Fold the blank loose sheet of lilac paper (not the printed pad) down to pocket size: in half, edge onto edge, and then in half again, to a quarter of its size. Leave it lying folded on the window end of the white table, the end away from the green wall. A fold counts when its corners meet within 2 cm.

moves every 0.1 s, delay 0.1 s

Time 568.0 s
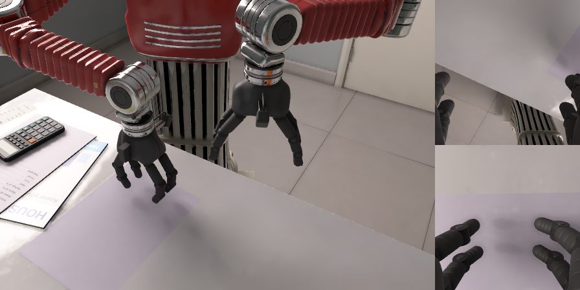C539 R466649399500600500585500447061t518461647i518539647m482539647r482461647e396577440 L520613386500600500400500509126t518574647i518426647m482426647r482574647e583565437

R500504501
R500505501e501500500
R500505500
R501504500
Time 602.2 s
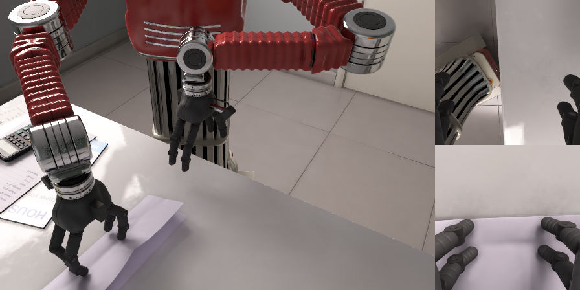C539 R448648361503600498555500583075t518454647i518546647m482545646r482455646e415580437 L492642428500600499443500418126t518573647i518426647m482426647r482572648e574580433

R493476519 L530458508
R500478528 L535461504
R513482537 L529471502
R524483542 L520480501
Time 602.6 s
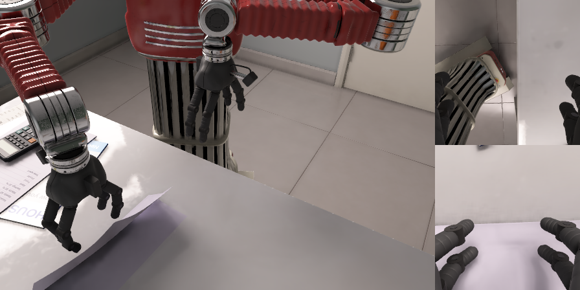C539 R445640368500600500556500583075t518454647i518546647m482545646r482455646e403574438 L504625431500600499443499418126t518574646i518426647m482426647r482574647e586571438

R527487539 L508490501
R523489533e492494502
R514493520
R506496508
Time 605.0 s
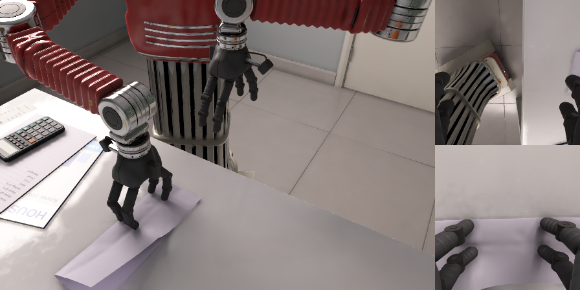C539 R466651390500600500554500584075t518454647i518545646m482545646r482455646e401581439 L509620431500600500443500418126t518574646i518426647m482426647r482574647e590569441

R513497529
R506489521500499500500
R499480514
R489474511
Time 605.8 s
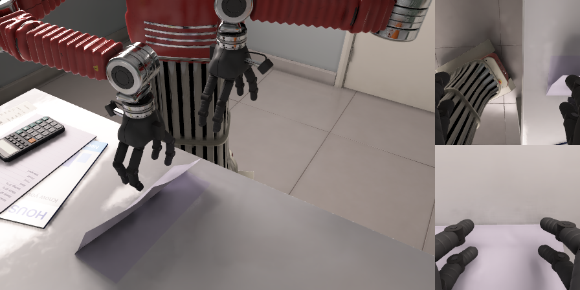C539 R465641405500600499554500584075t518454647i518545646m482546646r482455646e392575441 L509620431500600500443500418126t518574646i518426647m482426647r482574647e590569441

R500498501
hold
hold
hold
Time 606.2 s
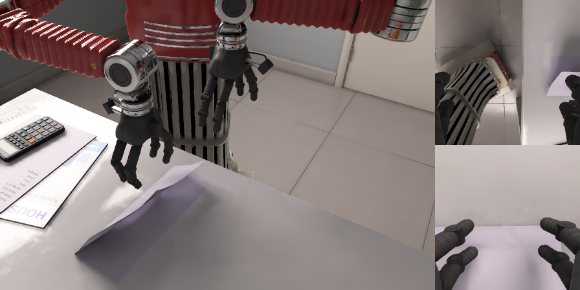C539 R465641405500600500554500584075t518454647i518545646m482546646r482455646e392575441 L509620431500600500443500418126t518574646i518426647m482426647r482574647e590569441

hold
hold
hold
R490498486
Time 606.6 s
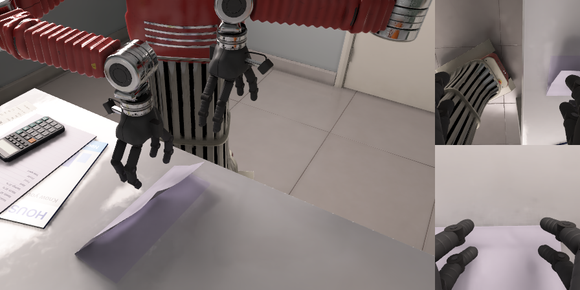C539 R465641405500600500554500584075t518454647i518545646m482546646r482455646e392575441 L509620431500600500443500418126t518574646i518426647m482426647r482574647e590569441

R480498471
R473498460
R471499456
R471499454
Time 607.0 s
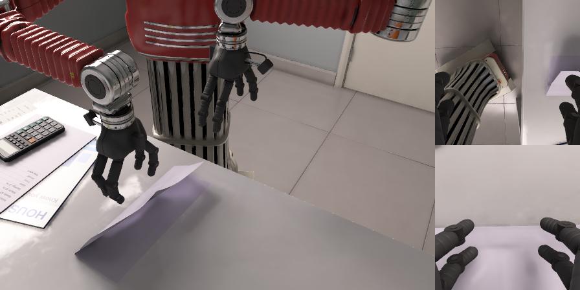C539 R457641392500600500554500584075t518454647i518545646m482546646r482455646e391575441 L509620431500600500443500418126t518574646i518426647m482426647r482574647e590569441

R476501456499499500500
R493508467
R510516479e528506493
R516522489e526509495
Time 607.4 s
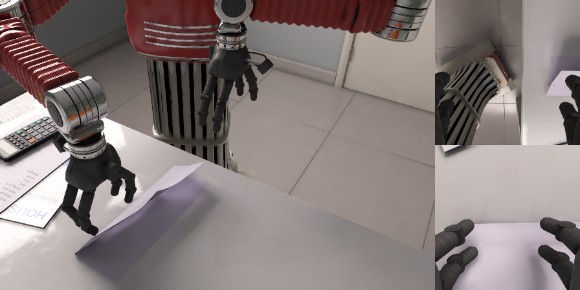C539 R450643376501600501553499585075t518454647i518545646m482546646r482455646e397576440 L509620431500600500443500418126t518574646i518426647m482426647r482574647e590569441

R512523494e520511497
R506515498
R501503500
R497488502
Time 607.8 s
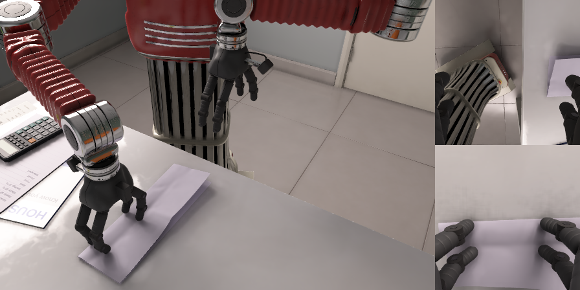C539 R454651373500600500553500585075t518454647i518545646m482546646r482455646e405580438 L509620431500600500443500418126t518574646i518426647m482426647r482574647e590568441

R493478505
R487474506
R484478505
R487490493
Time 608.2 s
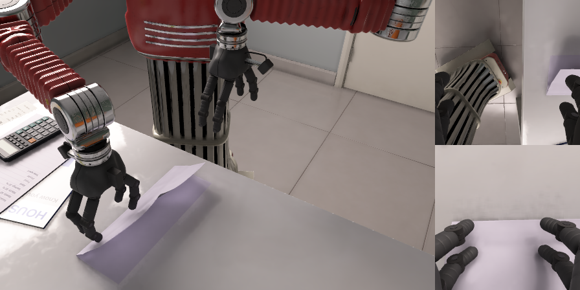C539 R450644375500600499553500585075t518454647i518545646m482546646r482455646e400577439 L509620431500600500443500418126t518574646i518426647m482426647r482574647e590568441

R493503482
R503515482
R509520489
R509519495
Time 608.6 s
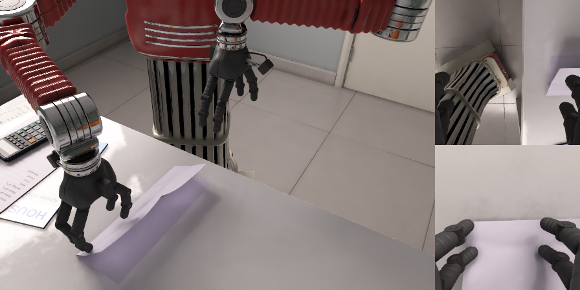C539 R449646369501600500553500585075t518454647i518545646m482546646r482455646e404577438 L509620431500600500443500418126t518574646i518426647m482426647r482574647e590568441

R505513498
R501501500
R498489503
R493480505
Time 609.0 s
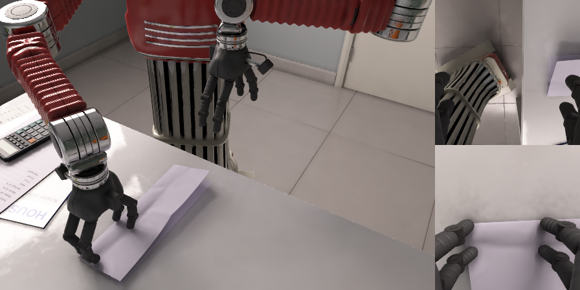C539 R451650368500600500553500585075t518454647i518545646m482546646r482455646e409581438 L509620431500600500443500418126t518574646i518426647m482426647r482574647e590568441

R490476509e479485501
R494477518
R503479527
R517483537
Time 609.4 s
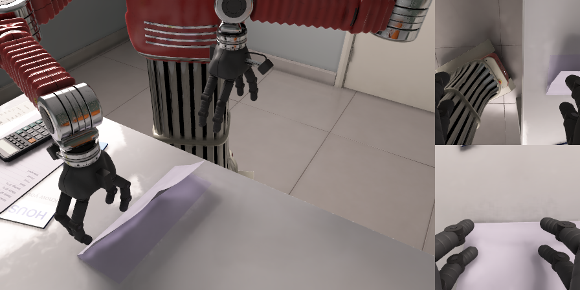C539 R448642373500600499553501585075t518454647i518545646m482546646r482455646e400575439 L509620431500600500443500418126t518574646i518426647m482426647r482574647e590569441

R526485541
R523489534
R516492523
R507496511
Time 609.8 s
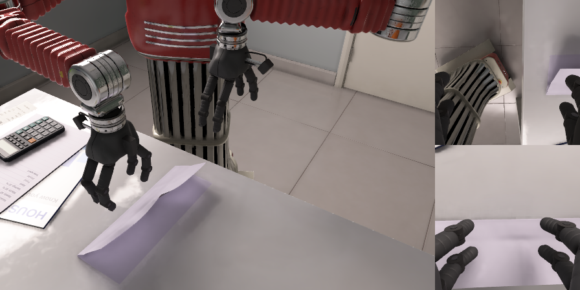C539 R457637388500600499553501585075t518454647i518545646m482546646r482455646e394573440 L509620431500600500443500418126t518574646i518426647m482426647r482574647e590569441

hold
hold
R500498501
hold
R502499500
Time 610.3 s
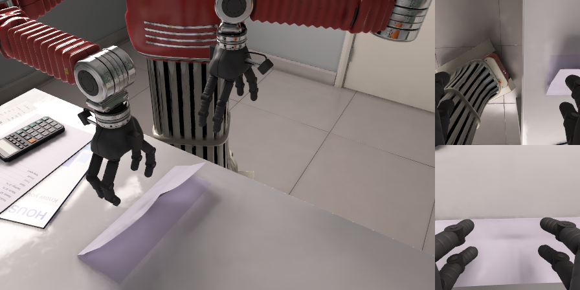C539 R458636389500600500553500585075t518454647i518545646m482546646r482455646e393573440 L509620431500600500443500418126t518574646i518426647m482426647r482574647e590569441

R509506496
R517512493
R519517492e524508494
R516519492500499500500e521507496
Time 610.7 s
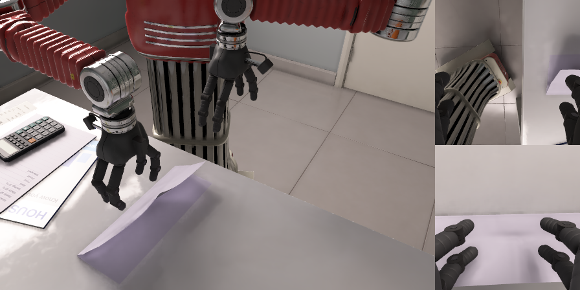C539 R461639388500600500553500585075t518454647i518545646m482546646r482455646e398575439 L509620431500600500443500418126t518574646i518426647m482426647r482574647e590569441

R512519494
R508516496
R506515497
R503514499
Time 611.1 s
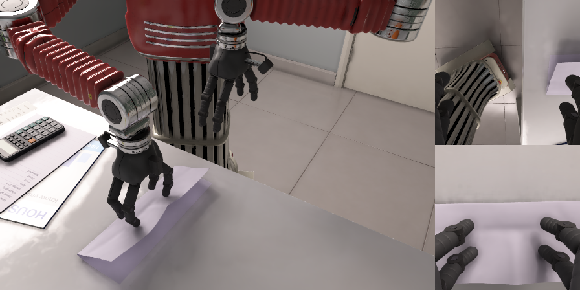C539 R467647385500600500552500585075t518454647i518545646m482546646r482455646e405578438 L509620431500600500443500418126t518574646i518426647m482426647r482574647e590569441

R502509500
R501504500
hold
hold
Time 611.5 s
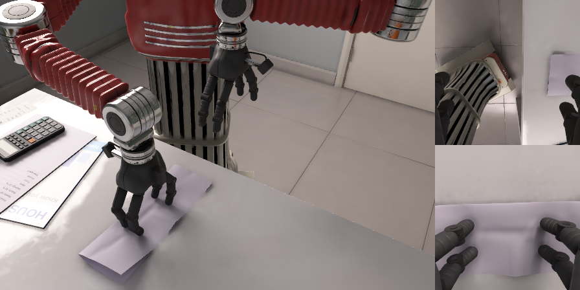C539 R468652384500600500552500585075t518454647i518545646m482546646r482455646e407581438 L509620431500600500443500418126t518574646i518426647m482426647r482574647e590569441

hold
hold
R502500499t500503500i500496500m500496500r500504500 L513495495
R504500498t500507500i500493500m500493500r500507500 L526490490
R506500498t500510500i500489500m500490500r500511500 L533488487
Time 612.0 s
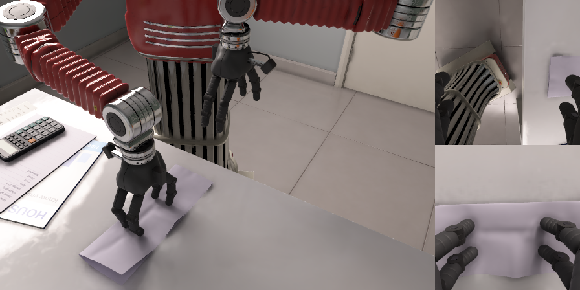C539 R468652384500600500552500585072t518456647i518545646m482544646r482455646e407581438 L512619430500600500443500418126t518574646i518426647m482426647r482574647e591568442

R506500498t500511500i500488500m500488500r500512500 L532489487
R505500497t500511500i500488500m500488500r500512500 L532488486
R505500497t500511500i500488500m500488500r500512500 L532489487
R506500498t500511500i500488500m500488500r500512500 L532488486
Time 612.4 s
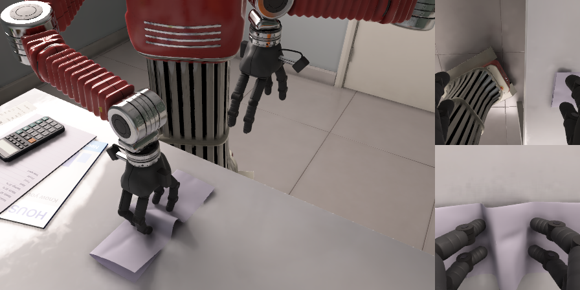C539 R471651382500600500552500585046t518470647i518532646m482531646r482468646e411581438 L526615424500600500443500418126t518574646i518426647m482426647r482574647e602567450

R506500498t500511500i500488500m500488500r500512500 L531488487
R506500498t500511500i500489500m500489500r500511500 L531489487e515495517
R505500497t500511500i500488500m500489500r500511500 L532489487e514494517
R505500497t500505500i500490500m500495500r500505500 L531489487
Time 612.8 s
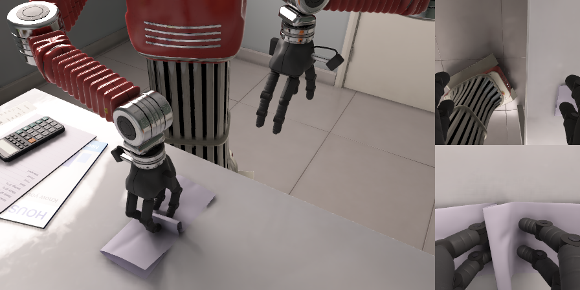C539 R473651381500600500553500585020t518483647i518520647m482517647r482482646e414581438 L539610418500600500443500418126t518574646i518426647m482426647r482574647e609566458

R506501497t500504500i500494500m500495500r500505500 L532488486
R506500497m500498500r500501500 L532488487
R506500498t500513494i500484492m500482492r500517492 L529489488
R505500498t500523488i500469482m500469482r500531483 L518493493
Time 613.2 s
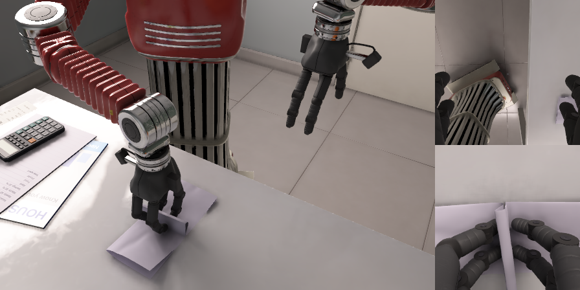C539 R475651379500600500552500585006t518489646i518512646m482511646r482488646e418581437 L553606412500600500443500418126t518574646i518426647m482426647r482574647e613564464

R505499497t500520489i500472483m500472483r500528484
R505498498t500516492i500477487m500477487r500523488 L501498501
R505497498t500513494i500480490m500480490r500520491
R502493499t500512494i500483491m500483491r500517492
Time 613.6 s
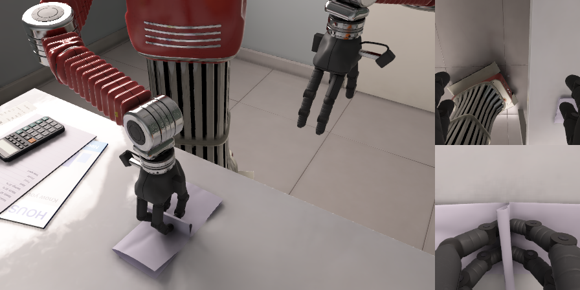C539 R477652378500600500552500585000t518493645i518508645m482507644r482492644e421581437 L556605411500600500443500418126t518574646i518426647m482426647r482574647e614564466

R501490500t500510495i500485493m500485493r500515493
R500489501t500509496i500487494m500487494r500513494
R500488501t500507497i500489495m500489495r500511495
R500486501i500490496m500490496r500509496
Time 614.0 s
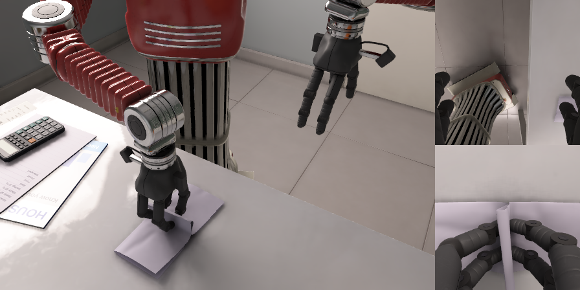C539 R478649378500600500552500585000t518493645i518508645m482508645r482492645e422580437 L556605411500600500443500418126t518574646i518426647m482426647r482574647e614564466

R500484501t500506498i500491497m500491497r500508497
R500486501t500505498i500492497m500492497r500507497 L500499501
R500489500i500493497m500493497
Rt500503499i500495498m500495498r500505499
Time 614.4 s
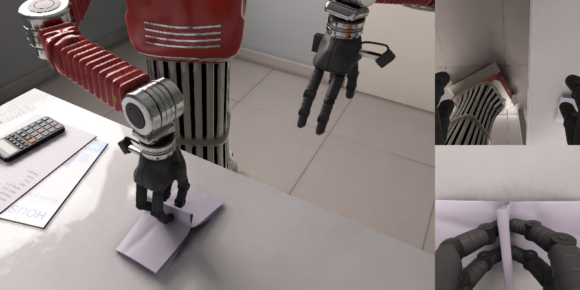C539 R478643378500600500552500585000t518493645i518508645m482507645r482492645e421578437 L556605411500600500443500418126t518574646i518426647m482426647r482574647e614564466

R500496501t500502499i500497499m500497499r500503499
Rt500501500i500499500m500498500r500501500
Rm500499500
Rt500500501i500500501r500500501
Rm500499500
L500498501
Rt500501500 L500497501
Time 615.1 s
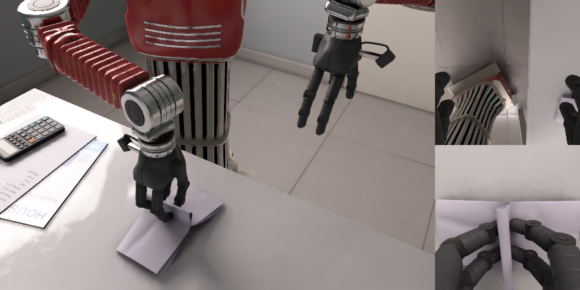C539 R478642378500600500552500585001t518492646i518509646m482508646r482491646e421577437 L556605411500600500443500418126t518574646i518426647m482426647r482574647e614564466

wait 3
Rt500498500i500501500m500502500r500499500
hold
Rt500498500
hold
hold
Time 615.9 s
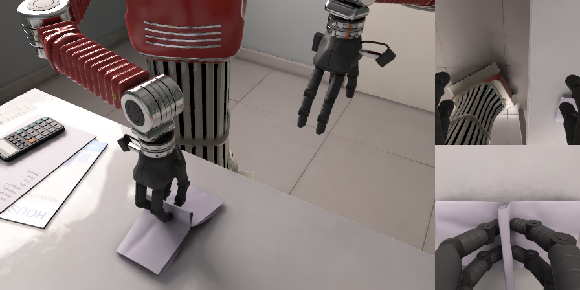C539 R478642378500600500552500585004t518490647i518510647m482510646r482490646e421577437 L556605411500600500443500418126t518574646i518426647m482426647r482574647e614564466

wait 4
R500491501
R500481501e498487499
R500467500
R499458500499500501500i500499500
R495458500495500503500
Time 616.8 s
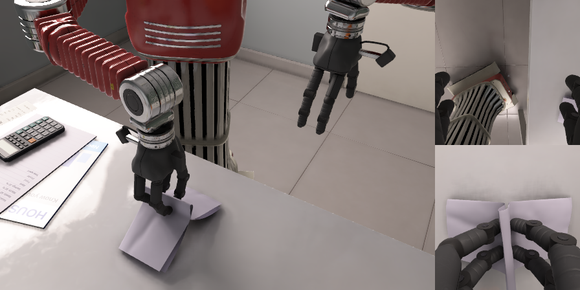C539 R478636378500600500552500585004t518490647i518510647m482510646r482490646e420572436 L556605411500600500443500418126t518574646i518426647m482426647r482574647e614564466

R491466499490500506500
R485479497483500510500
R480491496478500514500
R477499496476500515500e481487502
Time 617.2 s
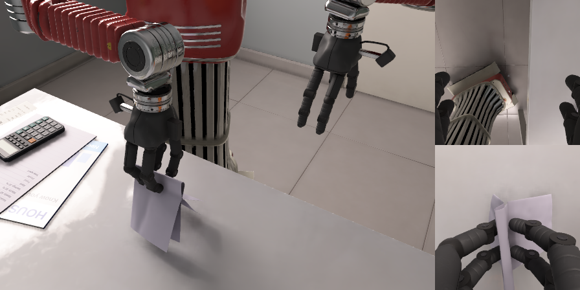C539 R474622376492599486552517584003t518490647i518510647m482510646r482490646e415564436 L556605411500600500443500418126t518574646i518426647m482426647r482574647e614564466

R476500495475500516500e485485503
R476501495474500516500e490490502
R477501495474500516500e495495501
R476502495474500516500e499498500
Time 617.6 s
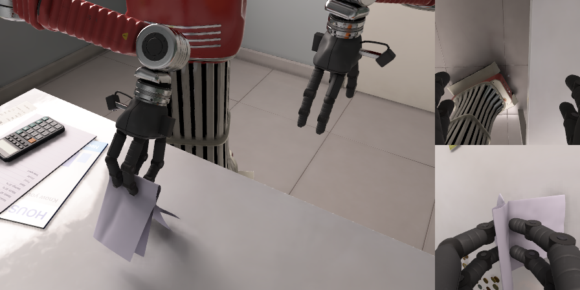C539 R463622373471583452543556571003t518490647i518509647m482510646r482490646e408559438 L556605411500600500443500418126t518574646i518426647m482426647r482574647e614564466

R476502495474501516500
R477502495475500515500
R478504496476500515500
R485511501480500513500
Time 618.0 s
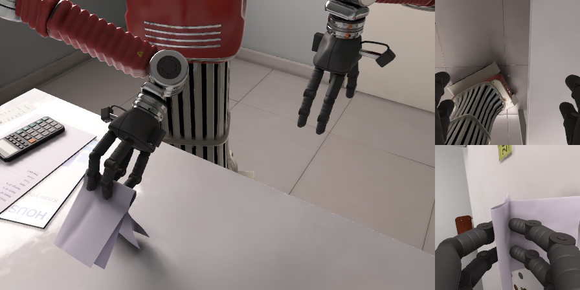C539 R453622370455552427527586544003t518490647i518509647m482510646r482490646e408559437 L556605411500600500443500418126t518574646i518426647m482426647r482574647e614564466

R493519509485500510500
R504527519491500505500
R512534526
R518537530502501499500
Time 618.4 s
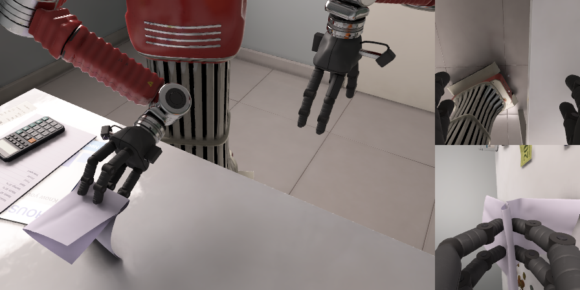C539 R449629373450527418514596523003t518490647i518509647m482510646r482490646e413567437 L556605411500600500443500418126t518574646i518426647m482426647r482574647e614564466

R518534528504501498500e516523501
R514526523505500497500
R509516516504500498500
R504507508
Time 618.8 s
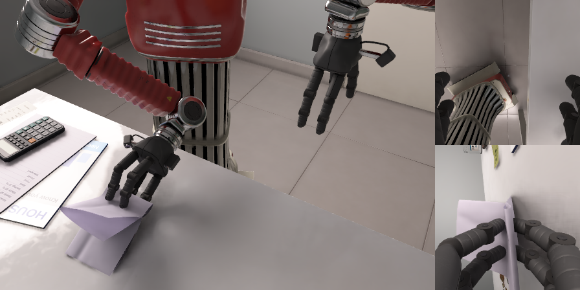C539 R456644384450532419517595527003t518490647i518509647m482510646r482490646e419577437 L556605411500600500443500418126t518574646i518426647m482426647r482574647e614564466

R502502504501500499500
hold
hold
hold
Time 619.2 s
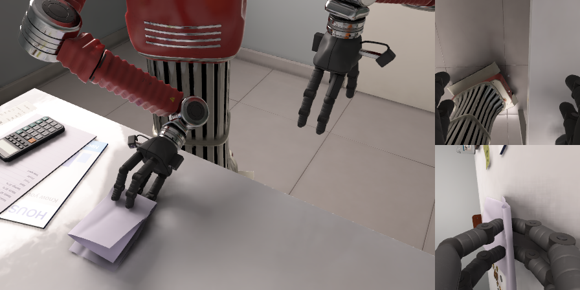C539 R457646386451534420518594529003t518490647i518509647m482510646r482490646e420578437 L556605411500600500443500418126t518574646i518426647m482426647r482574647e614564466

R500498500
hold
hold
hold
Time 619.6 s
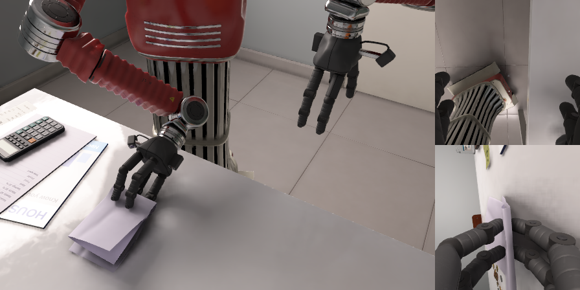C539 R457646386451534420518594529003t518490647i518509647m482510646r482490646e420578437 L556605411500600500443500418126t518574646i518426647m482426647r482574647e614564466

hold
hold
hold
R500499502503500498500t500499500i500501500r500499500
